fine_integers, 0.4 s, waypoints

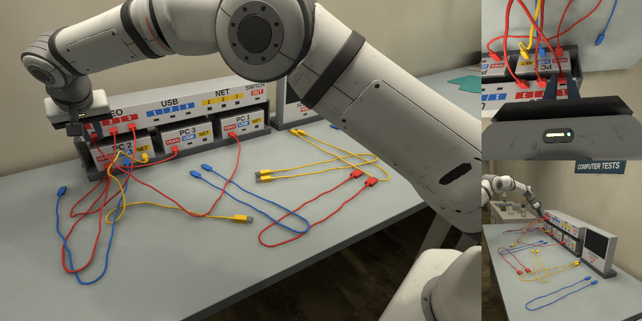R 807 275 149, 52 -14 -84, 27 96 0, 18. Camera 141 381 412, 65 -55 -53, -67 -74 -5
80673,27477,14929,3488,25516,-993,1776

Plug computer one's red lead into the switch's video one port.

82374,27029,14789,3518,25271,-1078,0
